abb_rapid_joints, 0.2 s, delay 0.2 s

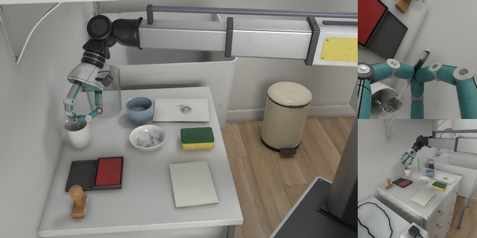R joints 56 181 205 45 -77 -25, 682 -633 143, 69 20 -69, 63 -64 44, 4, tips 0 -14 132, 5 4 132, -8 5 132. Torso joints 634. Camera 1058 67 699, -60 -53 -60, -66 75 -1
MoveAbsJ [55.9,180.5,204.7,44.7,-77.5,-25.5], vmax, fine, tool0;
g_MoveTo 3.7;
Set_thumb [0.0,-13.7,132.4];
Set_index [4.5,4.1,132.0];
Set_middle [-8.4,4.8,131.5];
Set_torso [634.1];

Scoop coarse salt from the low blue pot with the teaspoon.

MoveAbsJ [58.8,184.6,208.5,56.2,-79.6,-20.9], vmax, fine, tool0;
g_MoveTo 0.0;
Set_thumb [0.0,-11.2,130.4];
Set_index [0.9,1.0,128.9];
Set_middle [-5.8,4.1,129.8];
